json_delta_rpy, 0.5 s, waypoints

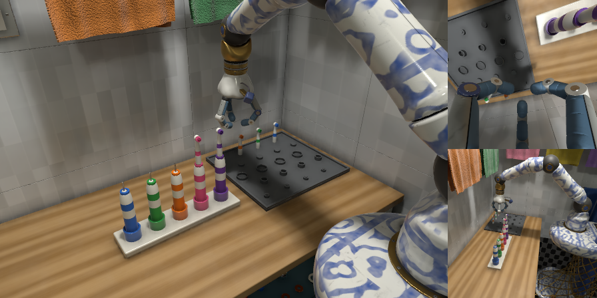R 619 -10 167, 4 -1 -100, 71 70 2, 30, tips 0 -23 132, 20 12 132, -20 11 133. Base. Camera -53 477 567, 72 -48 -50, -56 -83 -2

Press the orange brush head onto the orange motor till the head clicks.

{"arm": {"position": {"x": 66.1, "y": -70.1, "z": -56.2}, "rotation": {"roll": -0.3, "pitch": -0.9, "yaw": -0.5}, "thumb": {"thumb_x": 0.0, "thumb_y": 0.3, "thumb_z": 0.0}, "index": {"index_x": 0.1, "index_y": 0.1, "index_z": -0.1}, "middle": {"middle_x": -0.1, "middle_y": 0.1, "middle_z": -0.1}}}
